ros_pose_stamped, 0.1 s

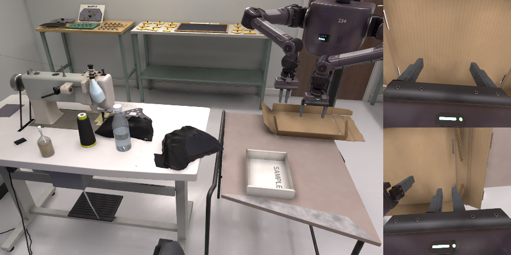R 422 -105 827, 0 0 -100, 44 -90 0, 19. L 366 41 758, 0 0 -100, 44 -90 0, 100. Base. Camera 1809 280 1528, -69 -48 -54, -57 82 0
right_pose: {position: {x: 0.4217, y: -0.1053, z: 0.8268}, orientation: {x: -0.974, y: -0.228, z: -0.002, w: 0.002}}
right_gripper: {position: 0.0189}
left_pose: {position: {x: 0.3659, y: 0.0411, z: 0.7581}, orientation: {x: 0.974, y: 0.227, z: 0.000, w: 0.001}}
left_gripper: {position: 0.0996}
base: {forward: 0.0000, left: 0.0000, turn_left: 0.000}

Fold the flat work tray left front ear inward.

right_pose: {position: {x: 0.4163, y: -0.0678, z: 0.8176}, orientation: {x: -0.974, y: -0.228, z: -0.002, w: 0.002}}
right_gripper: {position: 0.0517}
left_pose: {position: {x: 0.3256, y: 0.0621, z: 0.7751}, orientation: {x: 0.975, y: 0.221, z: -0.003, w: 0.002}}
left_gripper: {position: 0.0596}
base: {forward: -0.0001, left: 0.0001, turn_left: 0.000}
